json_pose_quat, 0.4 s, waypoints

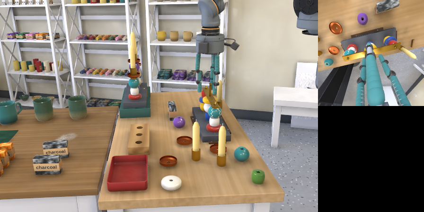R 598 10 153, 1 1 -100, 98 -18 1, 53. Base. Camera -155 914 519, 71 -61 -35, -66 -75 -3
{"arm": {"position": [0.598, 0.010, 0.153], "rotation": [0.000, -0.769, -0.639, -0.005], "gripper": 0.053}, "base": [0.000, 0.000, 0.000]}

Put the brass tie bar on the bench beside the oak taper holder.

{"arm": {"position": [0.591, 0.001, 0.130], "rotation": [0.002, -0.769, -0.639, 0.000]}, "base": [0.000, 0.001, 0.001]}
